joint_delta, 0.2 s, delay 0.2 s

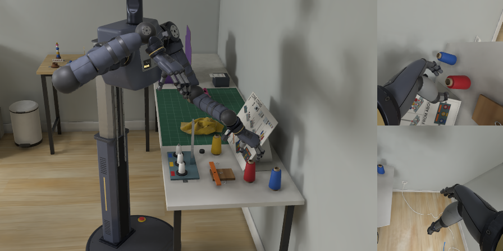R joints 88 78 -56 126 -98 91 -134, 439 -321 1359, 0 0 -100, 100 0 0, 96, tips 15 -12 123, 21 106 124, 4 106 125, -13 107 122, -28 104 102. L joints 25 8 -38 77 -16 -75 34, 584 145 921, -3 34 -94, -100 -5 1, 56, tips 15 -11 124, 24 -82 125, 7 -82 125, -10 -40 66, -21 -39 60. Torso joints 902. Base. Camera 1179 -1571 1903, -43 80 -42, 87 49 2

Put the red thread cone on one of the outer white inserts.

L497491496432483560526500t500500500i500500500r500500500l500500499 B500500500
